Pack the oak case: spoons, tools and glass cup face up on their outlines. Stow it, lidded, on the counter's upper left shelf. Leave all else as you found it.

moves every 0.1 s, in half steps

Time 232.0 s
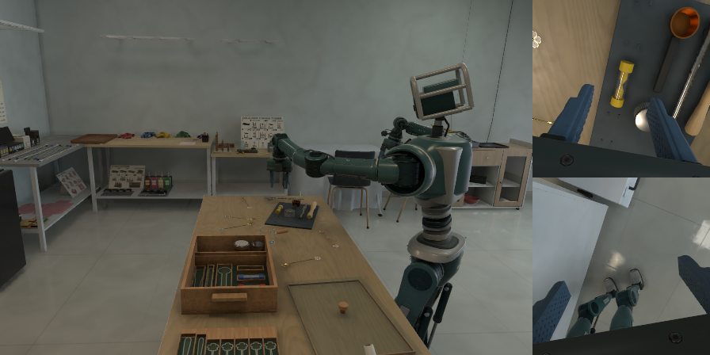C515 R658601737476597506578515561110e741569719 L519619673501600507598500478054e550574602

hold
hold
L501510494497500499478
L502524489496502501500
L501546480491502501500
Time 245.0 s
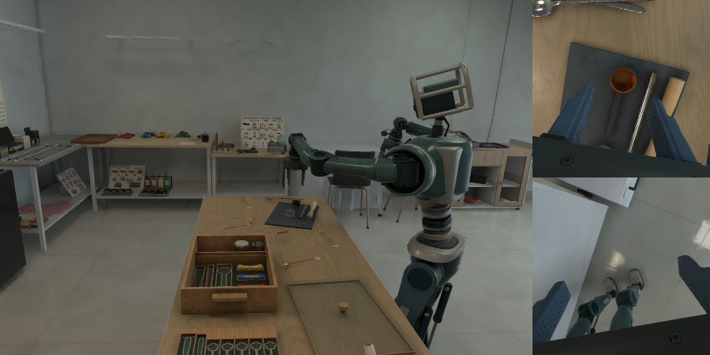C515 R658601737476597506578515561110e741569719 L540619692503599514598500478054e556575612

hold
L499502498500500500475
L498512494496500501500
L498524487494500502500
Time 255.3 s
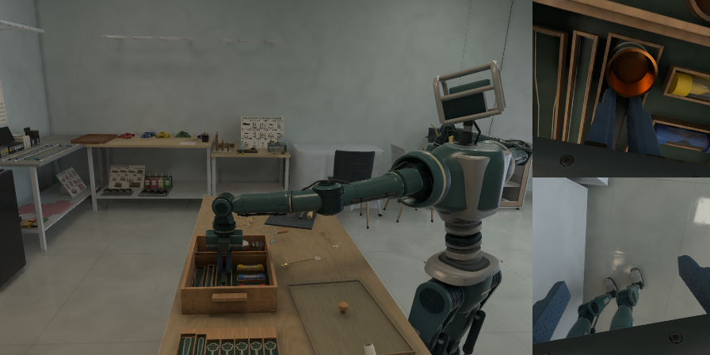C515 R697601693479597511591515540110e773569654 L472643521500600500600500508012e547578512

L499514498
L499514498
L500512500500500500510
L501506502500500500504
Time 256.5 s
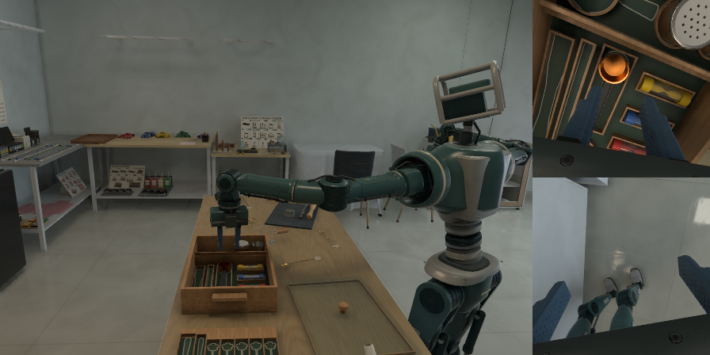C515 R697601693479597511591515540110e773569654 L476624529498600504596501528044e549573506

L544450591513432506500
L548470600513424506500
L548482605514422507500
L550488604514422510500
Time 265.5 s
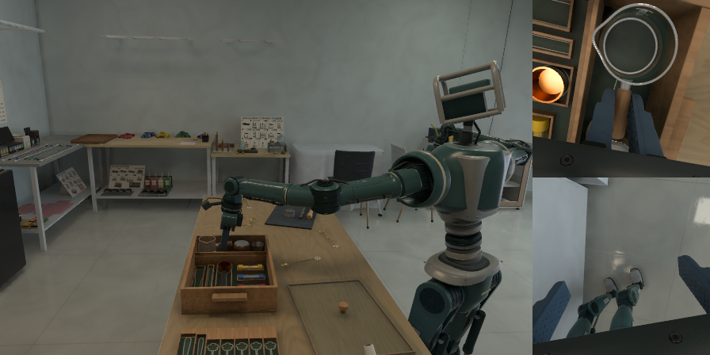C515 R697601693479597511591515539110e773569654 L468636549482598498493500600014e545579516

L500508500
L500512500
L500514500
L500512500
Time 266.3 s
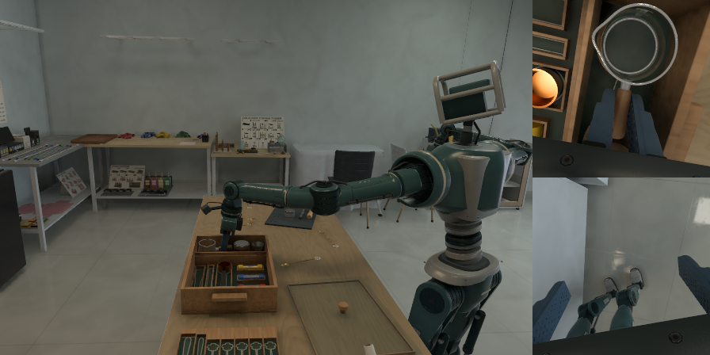C515 R697601693479597511591515540110e773569654 L468639550482598498493500600014e545580516

hold
L500500500500500500510
L500500500500500500509
hold
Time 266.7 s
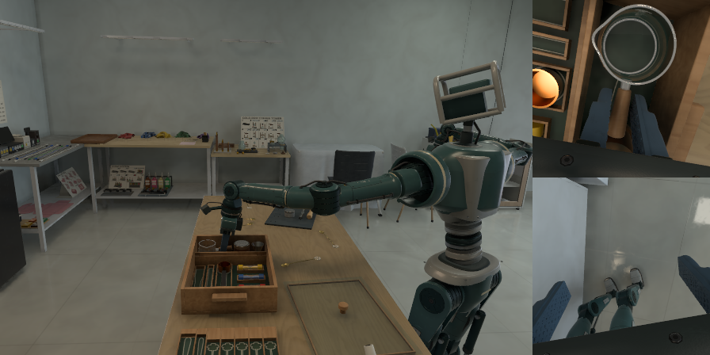C515 R697601693479597511591515540110e773569654 L468639549482598498493500600023e545580516

hold
L500498500
L500486500
L500470500
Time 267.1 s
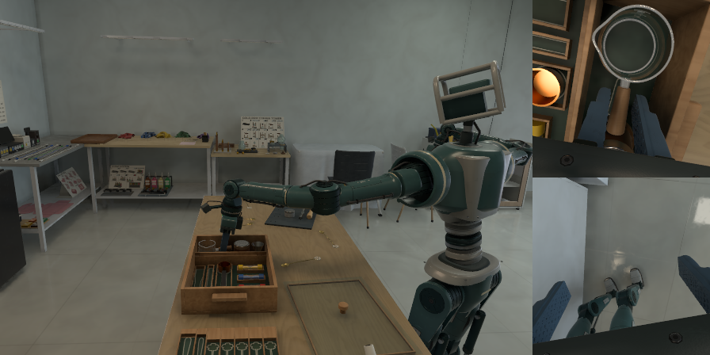C515 R697601693479597511591515540110e773569654 L468637549482598498493500600023e545579516

L501444502
L504420507500502500532
L514408524498510501500
L528414549499520503500
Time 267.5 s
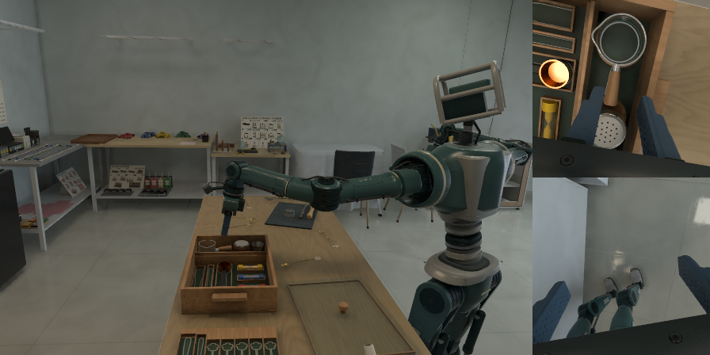C515 R697601693479597511591515539110e773569654 L470621553481598499498501600039e545576515

L543442575501528504500
L553470590501536504500
L558490601501540504500
L560498604501540504500
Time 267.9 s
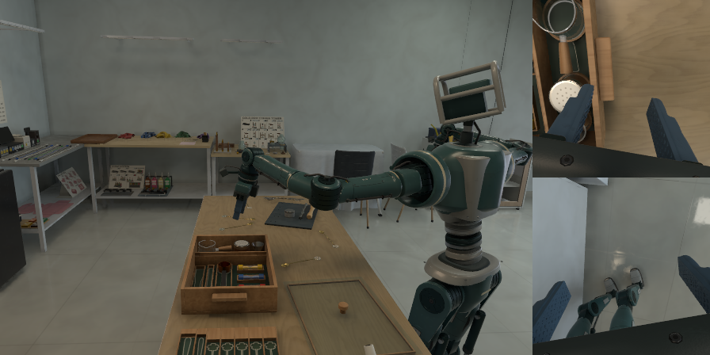C515 R697601693479597511591515540110e773569654 L481615572478597505524501597055e545575516

L560502604502540506500
L559502603503540505500
L558500601503540505500
L559500603502540503500e491502540
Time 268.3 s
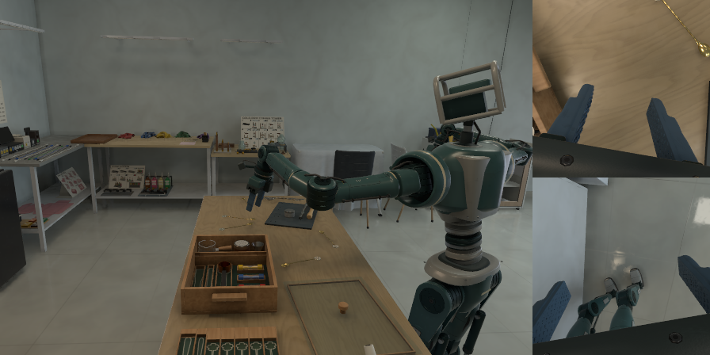C515 R697601693479597511591515540110e773569655 L494615594476596513551501586055e543577521

L560500602503540505500e492504542
L560498602505540504500
L561500603505542504500
L560500604505540504500
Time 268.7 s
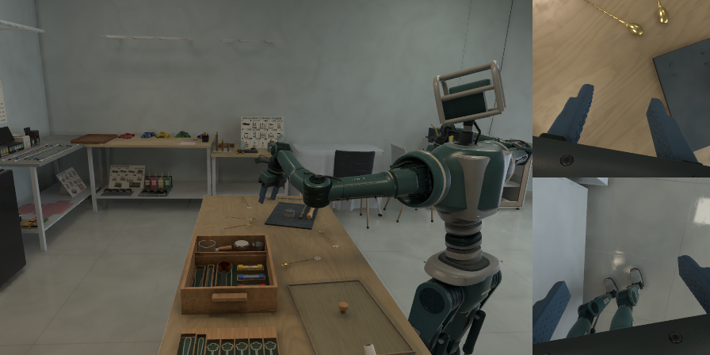C515 R697601693479597511591515540110e773569654 L507615615479595523574501567055e542579532

L561500603505540504500
L560500602504540502500
L562500601506540501500
L563500602506540501500
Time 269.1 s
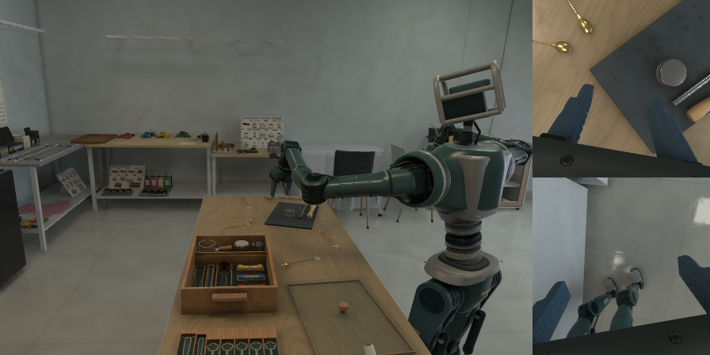C515 R697601693479597511591515540110e773569654 L520615637485594531590500543055e542581546

L563498602507540503500
L563498602507540503500
L563500602506540501500
L563500602507540500500
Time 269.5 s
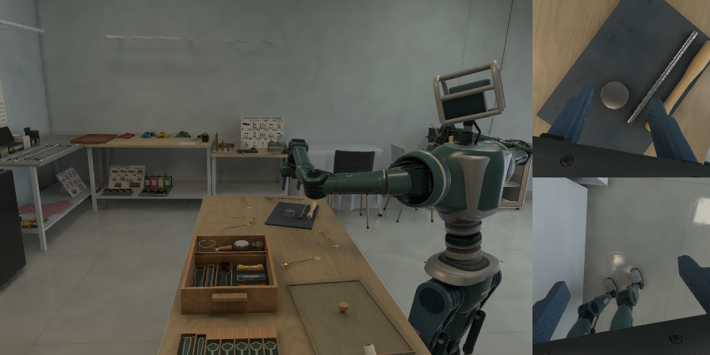C515 R697601693479597511591515539110e773569654 L533615659495592538599500515055e545582563

L562498601507540500500
L563500598507540500500
L561500592506538501500
L554500582506532501500
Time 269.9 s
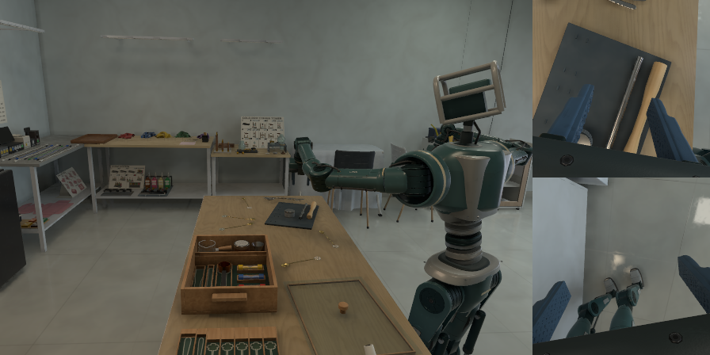C515 R697601693479597511591515539110e773569654 L546615679506591542599500486055e553581581

L539498558504522499500
L522498536503514501500
L508500516502508499500
L503500505
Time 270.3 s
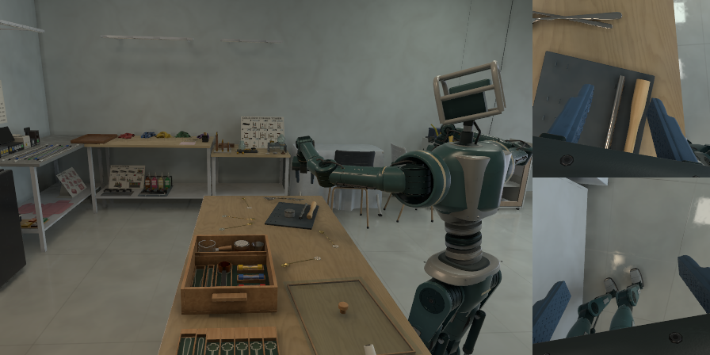C515 R697601693479597511591515540110e773569654 L550615686511590542597500477055e559579590

L500500500
hold
L499502498500498500473
L498510494497500502500
L497522485492500503500
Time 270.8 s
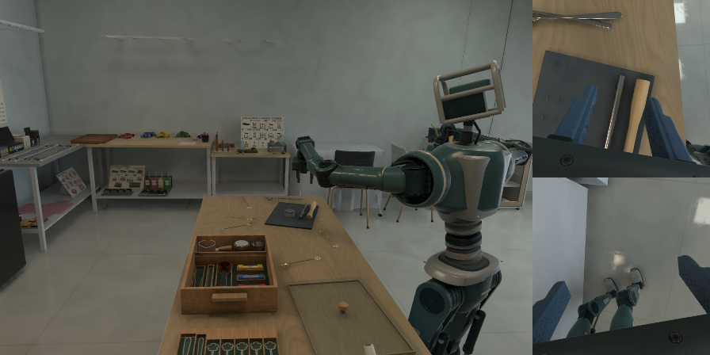C515 R697601693479597511591515540110e773569654 L550615685510590542597500477043e559579590

L496540472486500504500
L494556458479500504500
L494566451474500505500
L493570450476500507500
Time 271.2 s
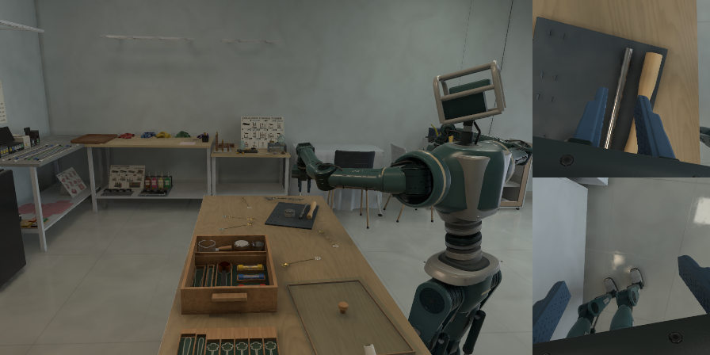C515 R697601693479597511591515540110e773569654 L549626677507595529597500477028e558582588

L495574456479502504500
L496570464483502504500
L498560479489500502500
L500546493
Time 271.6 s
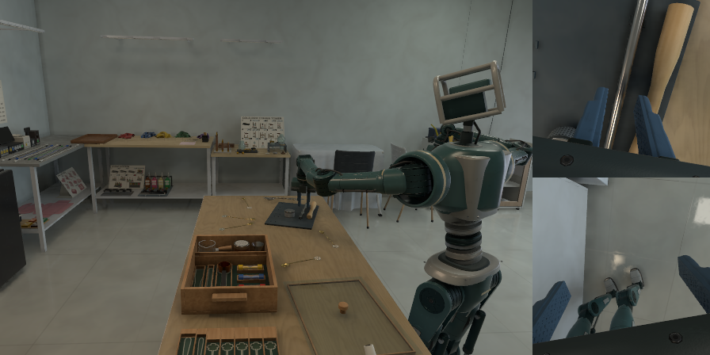C515 R697601693479597511591515540110e773569654 L548640670504598517597500476028e558587586

L500534500
L500524500
L500512500
L500504500
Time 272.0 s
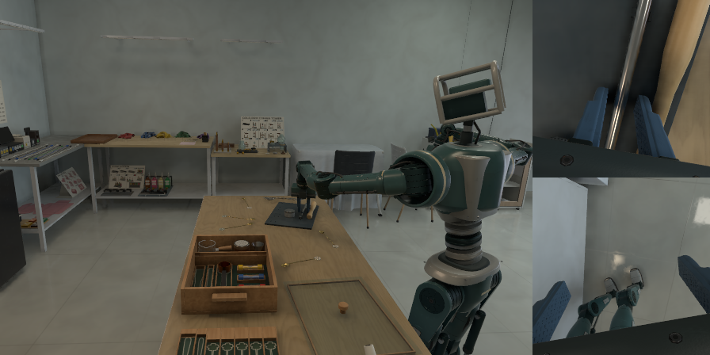C515 R697601693479597511591515540110e773569654 L548646670504598517597500476028e559590586

hold
L500500500500500500472
hold
L500500500
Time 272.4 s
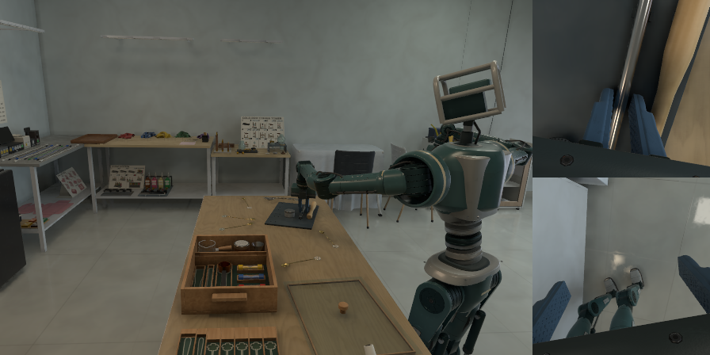C515 R697601693479597511591515540110e773569654 L548646670504598517597500476013e559590586

hold
hold
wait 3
L500488500
L500470500
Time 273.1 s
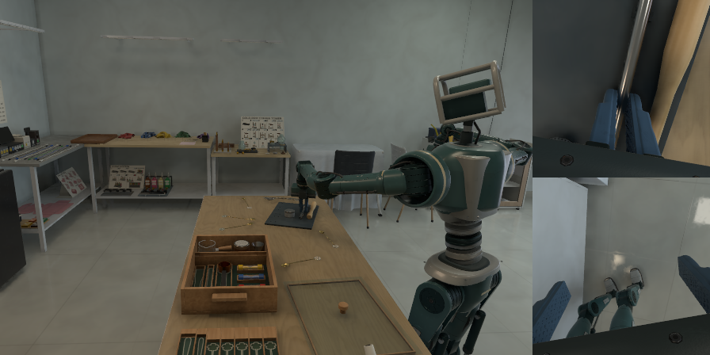C515 R697601693479597511591515540110e773569654 L548645670504598517597500476010e558589586

L498440497500498500500
L495420489500494500500
L482412466499480498500
L467422440498464497500
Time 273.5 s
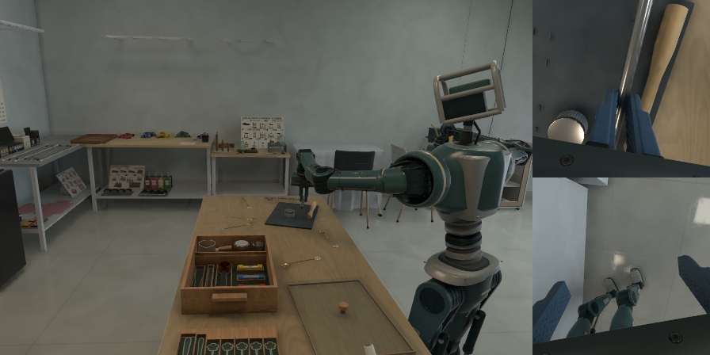C515 R697601694479597511591515540110e773569654 L547630667503598517599500483010e555583583

L455448417499450496500
L450474403501442494500
L446494397500436493500
L446498397501436494500
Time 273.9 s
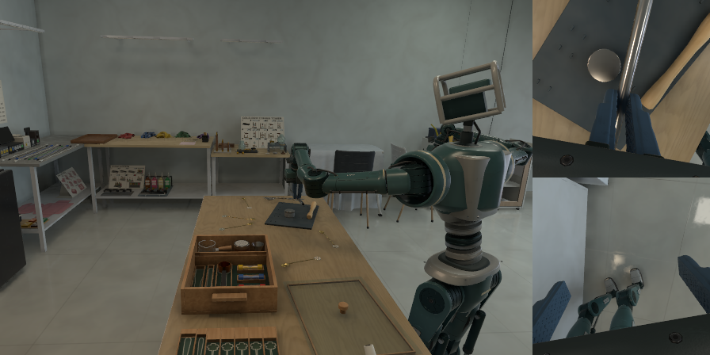C515 R697601693479597511591515540110e773569654 L536623648499598518597496523010e545583564

L447502398501438494500
L446500397501436494500
L446500397501436494500
L446500397502436496500
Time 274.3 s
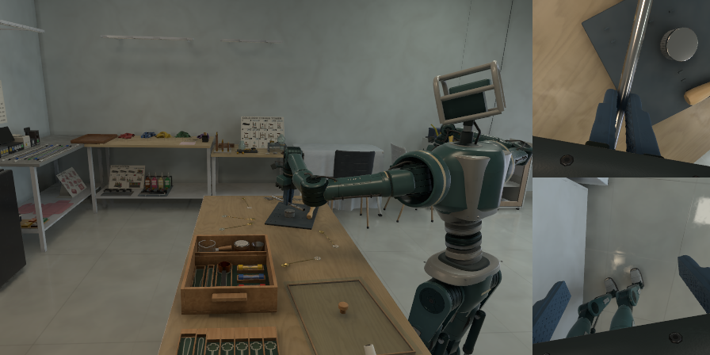C515 R697601693479597511591515540110e773569654 L525623626494598518576493564010e542583543

L444500398505436497500
L444500398505438497500
L445500395505438497500
L445498395503436498500
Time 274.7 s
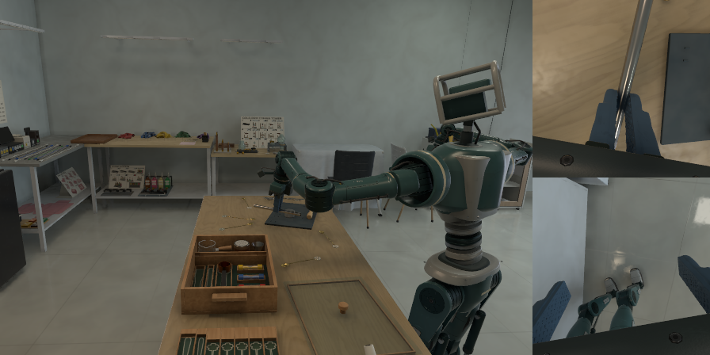C515 R697601693479597511591515540110e773569654 L514623604488598518539488591010e543580523

L446498397503436498500
L446500397504436499500
L446500397504438499500
L445500395504438499500
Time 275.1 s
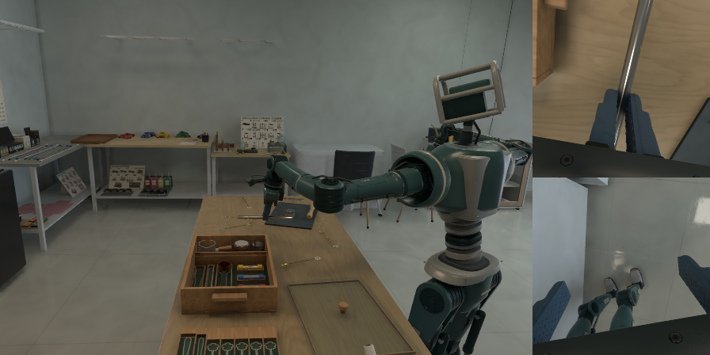C515 R697601693479597511591515540110e773569654 L502623582482597514494485599010e548575508

L445500395506438501500
L444500393504436502500
L445498392504436502500
L446498394504436502500
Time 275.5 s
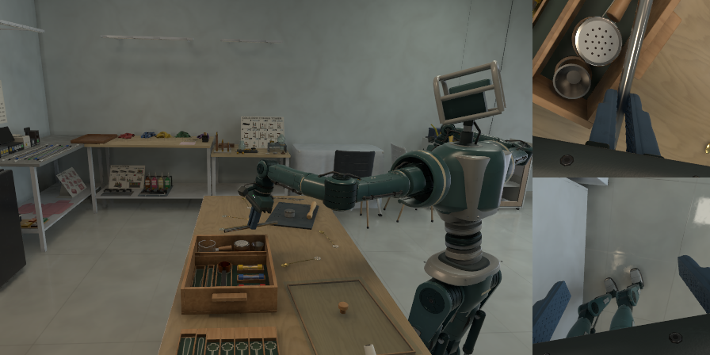C515 R697601693479597511591515540110e773569654 L491623560476597507451481585010e553569499

L446500394505436504500
L446500394503438505500
L447500391503438505500
L447500391502436503500
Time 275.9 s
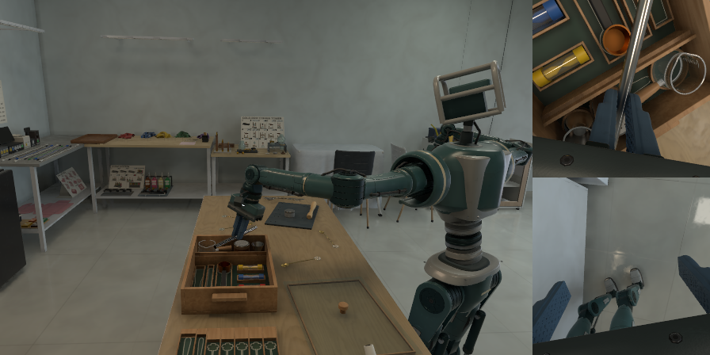C515 R697601693479597511591515540110e773569654 L479623537472596498419477553010e556566495

L448500393501436504500
L449500395501438504500
L454500401501442504500
L460500414501448504500
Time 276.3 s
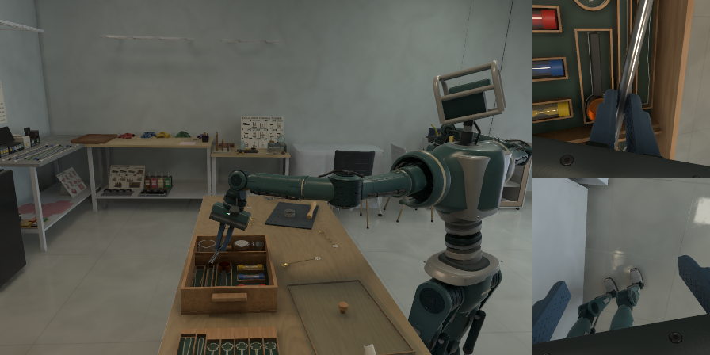C515 R697601693479597511591515540110e773569654 L469623515473595486404474512010e554568497

L470500436501462504500
L482500462499476503500
L491500482
hold
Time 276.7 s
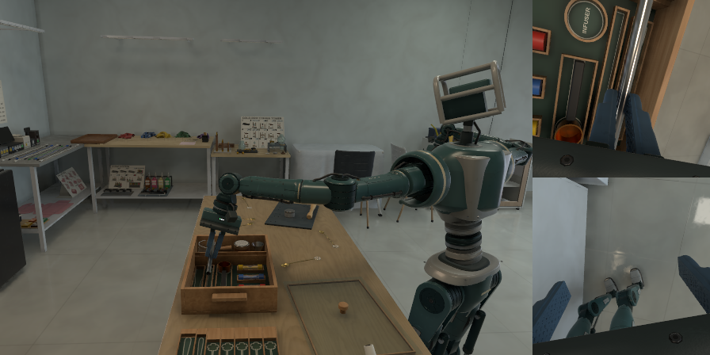C515 R697601693479597511591515539110e773569654 L464623505474595481404473493010e552571501

hold
hold
hold
L496508505
L493518507
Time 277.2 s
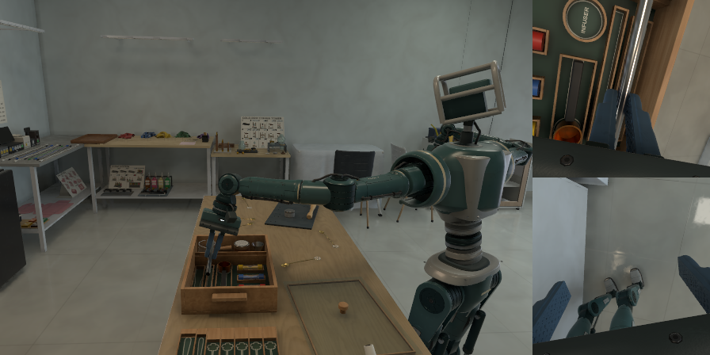C515 R697601693479597511591515540110e773569654 L464624506474595481404473493010e552571501

L491538508
L493552507
L496560505
L498558501
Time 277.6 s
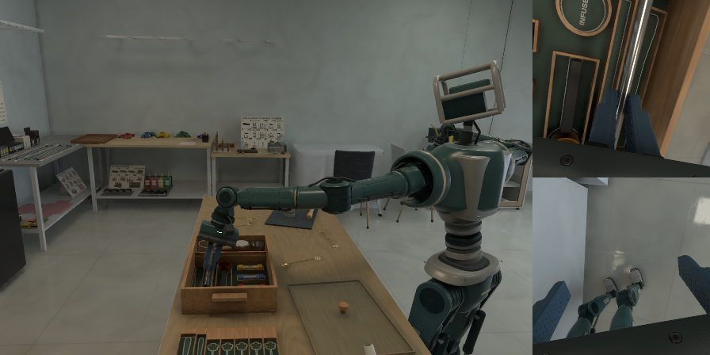C515 R697601693479597511591515540110e773569654 L462635507474595481404473493010e550574504

L500546500
L501532502
L500516500
hold
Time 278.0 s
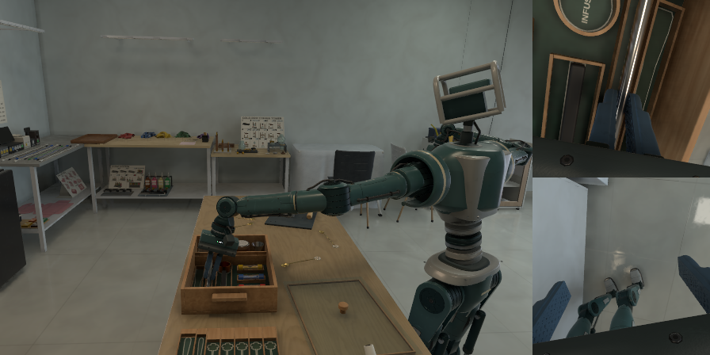C515 R697601693479597511591515540110e773569654 L462641507474595481404473493010e550576505

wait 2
L502502499
L502508499500500500510
L502506499500500500506
L500502500
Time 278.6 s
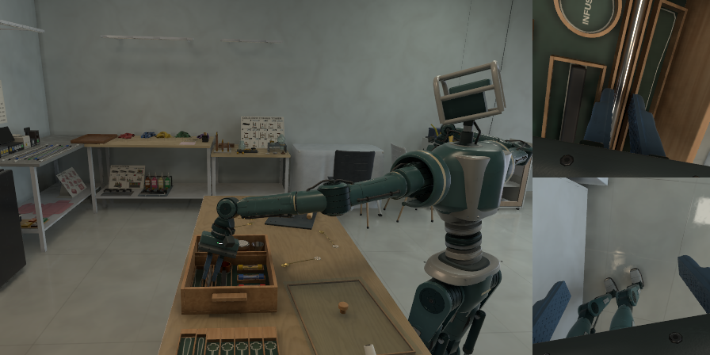C515 R697601693479597511591515540110e773569654 L463642507474595481404473493016e550576505

hold
L498498501
L500488500
L501472502
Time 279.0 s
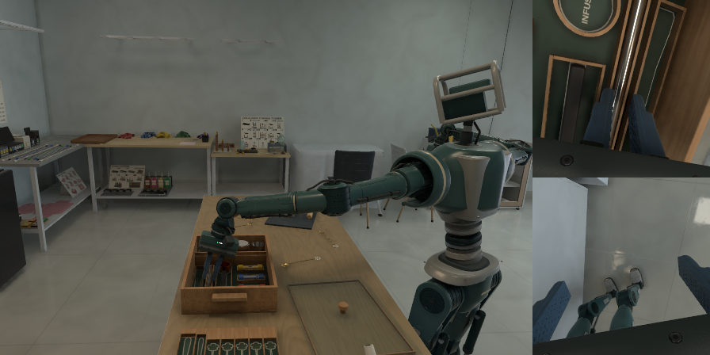C515 R697601693479597511591515540110e773569654 L462641507474595481404473493016e550576505

L504442507500504500500
L511422519500510500538
L524418544499524498500
L536428569498538497500
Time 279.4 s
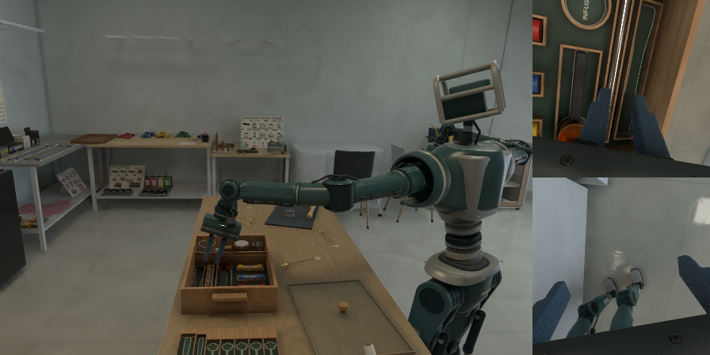C515 R697601693479597511591515539110e773569654 L465627512473595483404473501026e552571500

L545454590498550497500
L551476603498556497500e512488478
L556492607497558495500e508498487
L556496607497558495500
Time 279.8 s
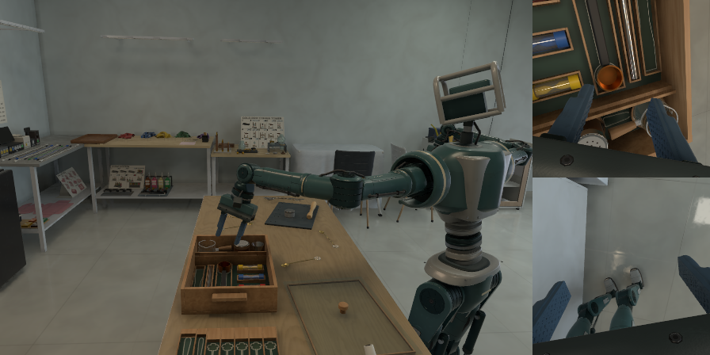C515 R697601693479597511591515540110e773569655 L475620532470595492411476538054e555568496

L555500605495558496500
L556500607495558496500
L556498607496560498500
L556498607496560498500
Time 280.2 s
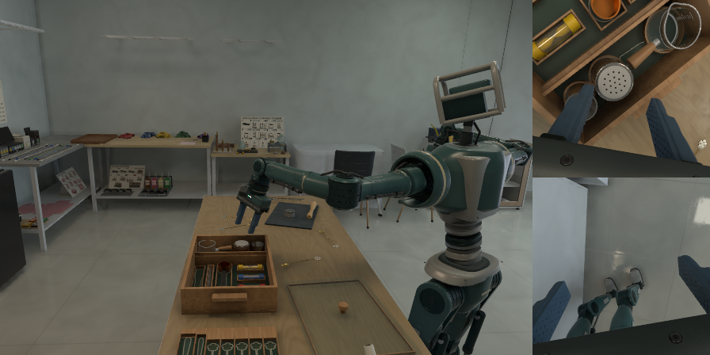C515 R697601693479597511591515539110e773569655 L487619554471596501435480573054e554569498

L555498605496558498500
L556498607496558498500
L556498607494558499500
L558498605496558501500e474520551
